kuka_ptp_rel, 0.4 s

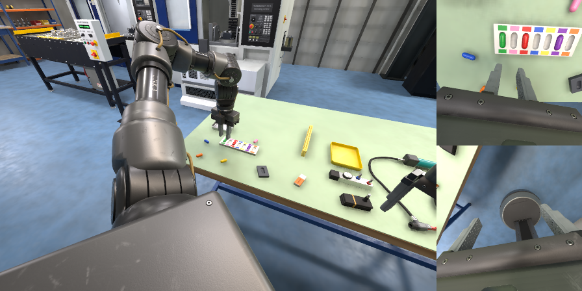R joints 147 -13 -131 94 -27 51 -153, 455 52 236, 0 0 -100, 0 -100 0, 110. L joints -22 114 2 94 -66 20 131, 386 642 77, 1 0 -100, 46 -89 0, 28. Torso joints 621. Camera 88 78 528, 33 71 -62, 90 -43 0

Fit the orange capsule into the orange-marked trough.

R: PTP_REL {A1 -0.01, A2 -0.02, A3 -0.05, A4 -0.13, A5 -0.01, A6 0.12, A7 -0.06}
L: PTP_REL {A1 27.59, A2 2.39, A3 -32.70, A4 13.85, A5 7.10, A6 -3.80, A7 -12.76}
